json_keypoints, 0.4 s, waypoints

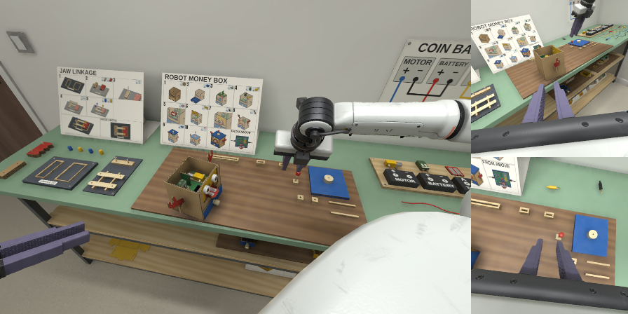R 393 -478 127, 30 -33 -90, -75 -66 -1, 31. L 516 55 158, 12 -91 -39, -99 -13 0, 20. Base. Head -39 40. Camera 136 -53 557, 60 -48 -64, -63 -78 0
{"right": {"points": [357.3, -438.2, 234.2, 412.3, -461.0, 126.9, 373.9, -494.8, 126.6]}, "left": {"points": [502.4, 164.8, 205.1, 496.4, 52.6, 158.5, 536.2, 57.6, 158.5]}, "base": [0.0, 0.0, 0.000], "head": [-0.676, 0.700]}

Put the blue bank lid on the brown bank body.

{"right": {"points": [277.1, -585.8, 183.2, 346.4, -586.7, 78.0, 303.0, -649.7, 77.8]}, "left": {"points": [502.4, 164.8, 205.1, 496.5, 52.6, 158.4, 536.2, 57.6, 158.4]}}
